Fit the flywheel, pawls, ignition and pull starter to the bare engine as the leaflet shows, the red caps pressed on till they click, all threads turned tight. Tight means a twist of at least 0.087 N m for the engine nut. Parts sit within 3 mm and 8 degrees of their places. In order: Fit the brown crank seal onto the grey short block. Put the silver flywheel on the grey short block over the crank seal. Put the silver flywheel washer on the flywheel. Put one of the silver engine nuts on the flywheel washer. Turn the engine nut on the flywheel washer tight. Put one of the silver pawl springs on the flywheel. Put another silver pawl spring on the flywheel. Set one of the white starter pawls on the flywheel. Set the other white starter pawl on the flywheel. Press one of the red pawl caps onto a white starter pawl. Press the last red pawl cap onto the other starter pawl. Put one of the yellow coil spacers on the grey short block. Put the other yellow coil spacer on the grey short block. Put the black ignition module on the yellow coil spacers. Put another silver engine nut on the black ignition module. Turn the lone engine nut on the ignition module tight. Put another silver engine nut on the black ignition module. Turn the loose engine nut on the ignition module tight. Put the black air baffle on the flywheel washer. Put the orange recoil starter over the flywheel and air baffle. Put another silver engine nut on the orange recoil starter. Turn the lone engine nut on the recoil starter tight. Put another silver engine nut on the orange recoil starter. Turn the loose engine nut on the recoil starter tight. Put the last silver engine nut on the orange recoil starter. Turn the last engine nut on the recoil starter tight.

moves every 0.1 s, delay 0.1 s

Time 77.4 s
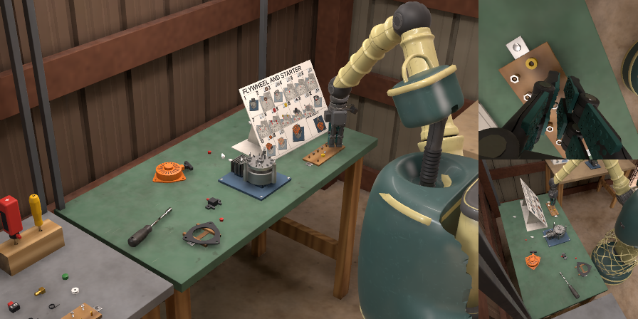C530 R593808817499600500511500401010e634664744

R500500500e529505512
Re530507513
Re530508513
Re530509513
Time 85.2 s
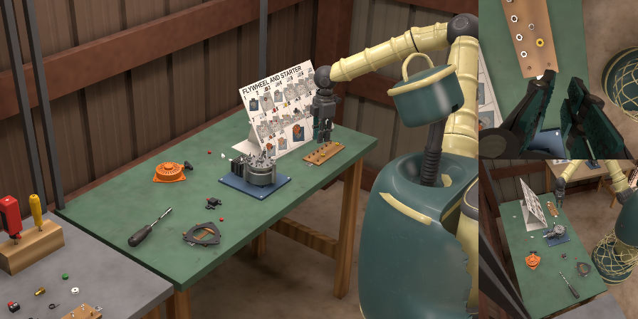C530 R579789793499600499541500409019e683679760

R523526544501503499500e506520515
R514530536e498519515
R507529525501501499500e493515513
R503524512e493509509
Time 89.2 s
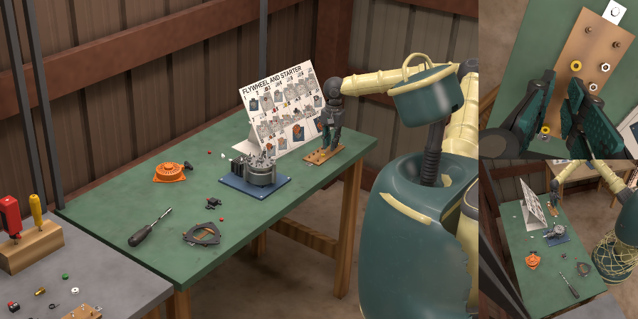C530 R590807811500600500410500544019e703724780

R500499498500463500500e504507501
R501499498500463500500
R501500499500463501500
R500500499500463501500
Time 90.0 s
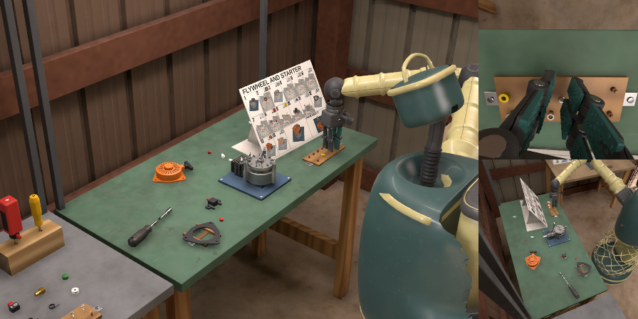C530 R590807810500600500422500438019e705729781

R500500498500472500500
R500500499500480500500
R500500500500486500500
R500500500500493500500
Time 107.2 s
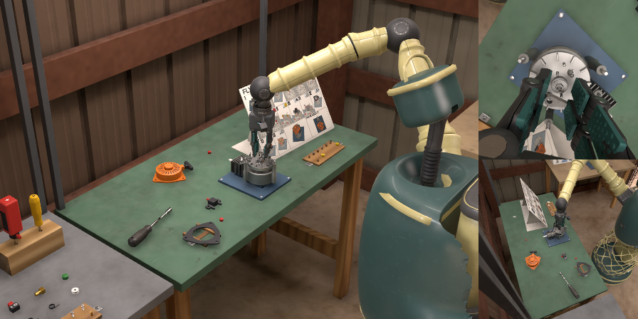C530 R520784758500600500403500525028e633683764

R501501502
R501501504500501500500
R501501505
R501502505500501500500
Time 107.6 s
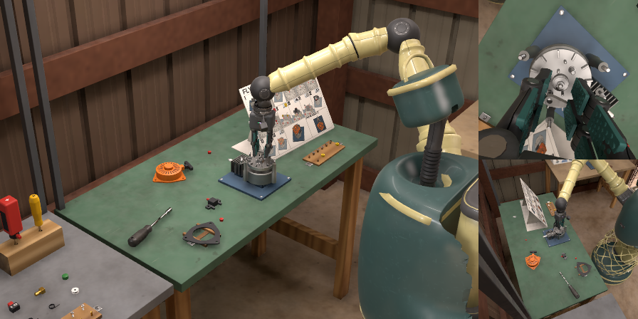C530 R521785760500600500404500526028e633683764

R501503502
R501503500
R500503499
R500503500
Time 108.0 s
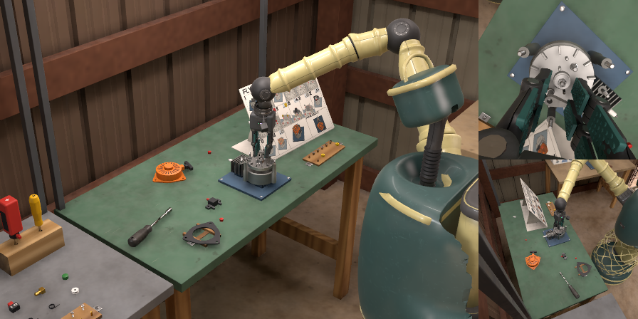C530 R521786761500600500404500527028e633684765

R500503500
R500503500
R500503499
R500503499
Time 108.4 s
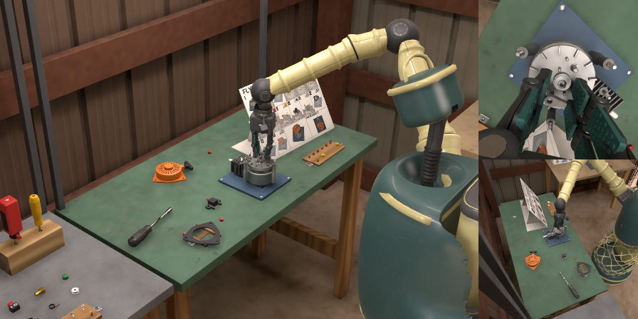C530 R521788761500600500404500527028e633684765

R500503500
R500503500
R499503499
R499503499
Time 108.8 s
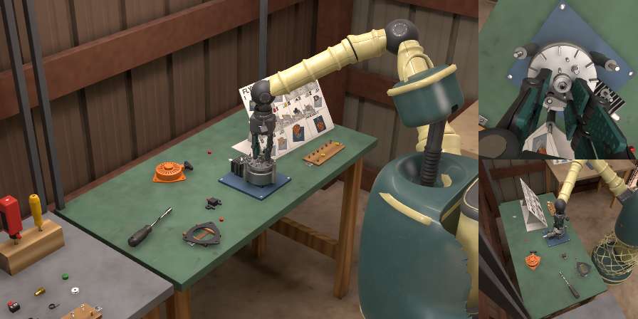C530 R521789761500600500404500527028e632684765

hold
hold
R500500500500500500510
R500500500500500500505
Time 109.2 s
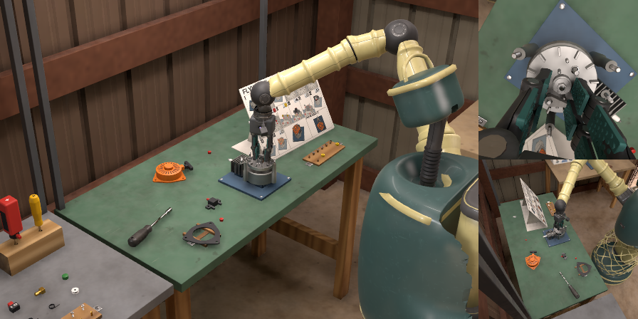C530 R521790761500600500404500527028e632685765

hold
hold
hold
R500498499
R500496499
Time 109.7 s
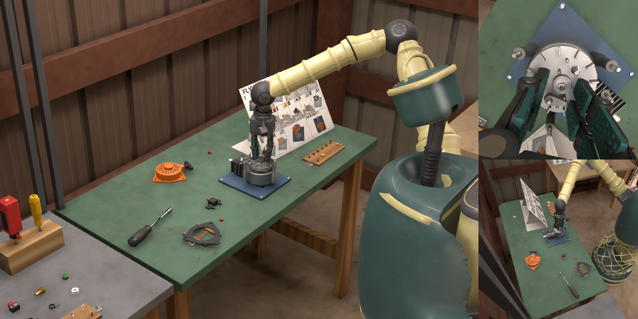C530 R521790761500600500404500527033e632685765

hold
R500498500
hold
hold
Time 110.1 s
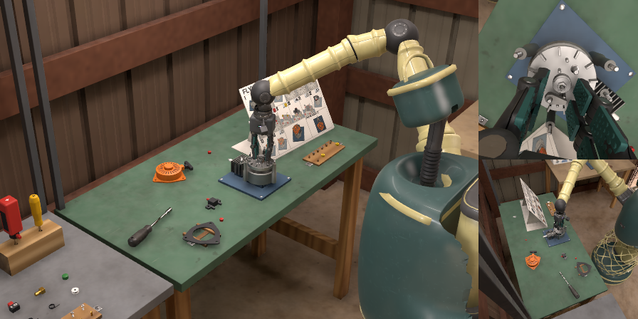C530 R521789761500600500404500527033e632684765

hold
R500498500
R500494500e500496501
R500488499e499490502
R500483499e499483501
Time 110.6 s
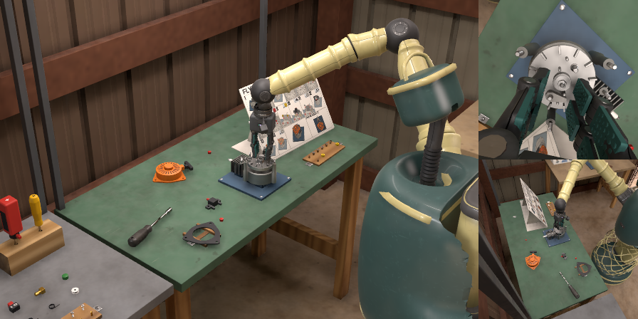C530 R521787761500600500404500527033e632684765

R500479499e499480500
R500475500e500478499
R500473500e501477499
R500476500e500478499
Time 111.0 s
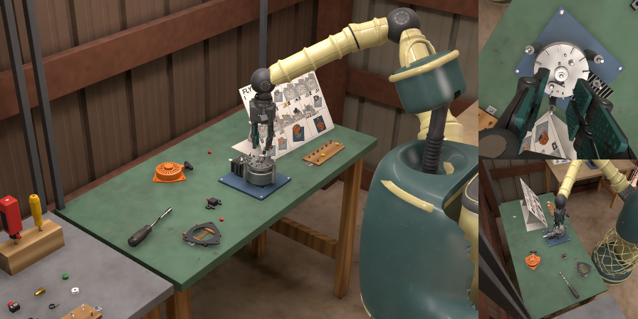C530 R521777761500600500404500527033e633675765

R499480499e499480500
R499480499e499480500
R500479500e500479500
R501478500e500479500
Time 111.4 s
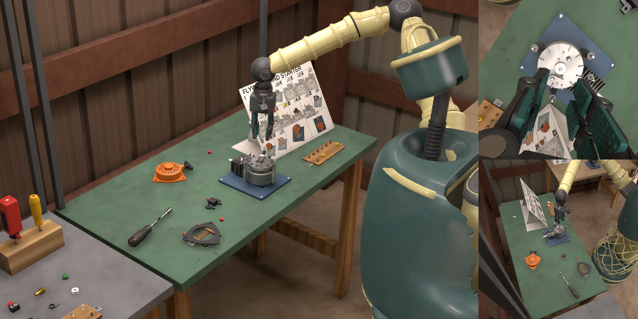C530 R521767761500600500404500527033e633665765

R500478500e500479500
R499479499e499479500
R500480499e499479500
R500480500e499479500
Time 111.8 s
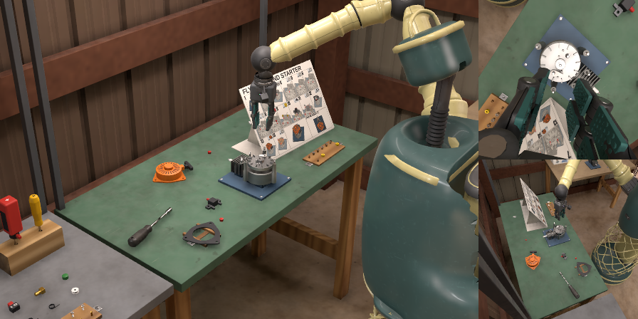C530 R521758761500600500404500527033e633656765

R500479500e499480500
R500479499e499480500
R500480499e499480500
R500480500e499480500
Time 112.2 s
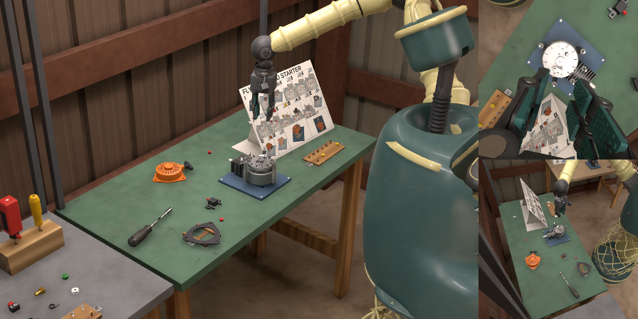C530 R521749761500600500404500527033e633647765

R500481500e499481500
R500485500e498483501
R500491499e498488501
Re499495501
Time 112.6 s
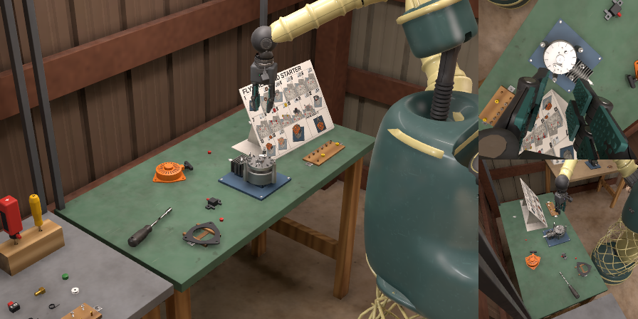C530 R521741761500600500404500527033e632638765

R500500500
hold
hold
hold
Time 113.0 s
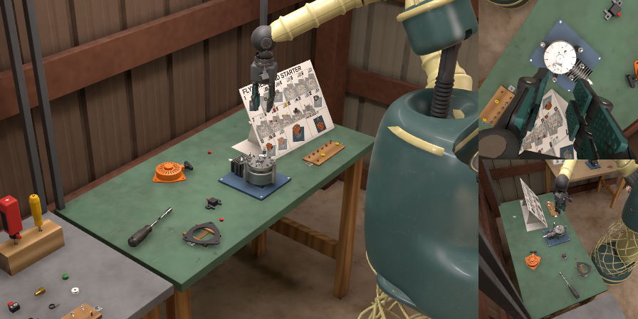C530 R521742761500600500404500527033e632637765

B501500501
B509500504
B520500509
B532501519
